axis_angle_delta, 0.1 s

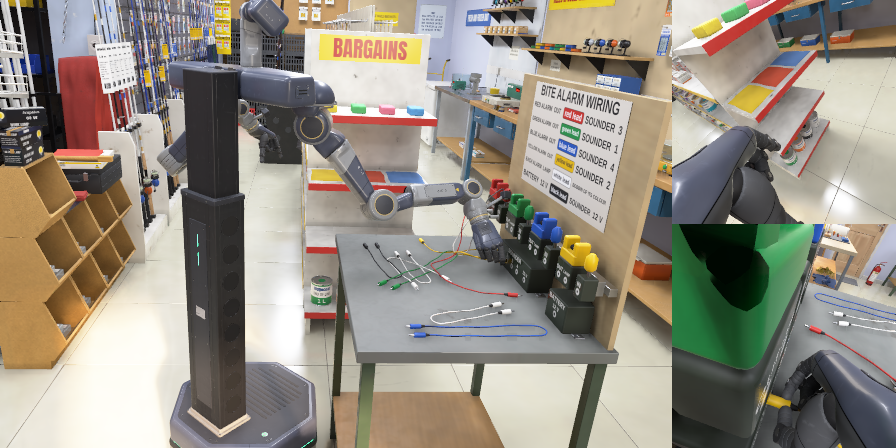R 444 -660 19, 30 -27 -91, -74 -67 -5, 0, tips 15 36 105, 18 57 108, 7 45 63, -10 43 56, -22 42 50. L 374 289 181, 5 -26 -97, -98 -17 0, 72, tips 15 12 123, 15 -106 124, 6 -44 74, -10 -40 66, -21 -39 59. Base. Camera -1054 -1278 661, 72 61 -33, 66 -75 5

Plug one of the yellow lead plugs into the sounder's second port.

right position: 0.6 -0.5 0.2; rotation: -0.55 -0.61 0.57 0.5; gripper: 0.0; thumb: 0.5 1.8 -1.1; index: 0.4 -1.8 -1.3; middle: 0.0 0.0 0.0; ring: 0.0 0.0 -0.1; little: 0.0 0.0 0.0
left position: 0.1 -0.1 0.0; rotation: 0.87 0.50 -0.01 0.2; thumb: 0.0 0.0 0.0; index: 0.0 0.0 0.0; middle: 0.0 0.0 0.0; ring: 0.0 0.0 0.0; little: -0.1 0.0 0.0
base: 0.0 0.0 0.0
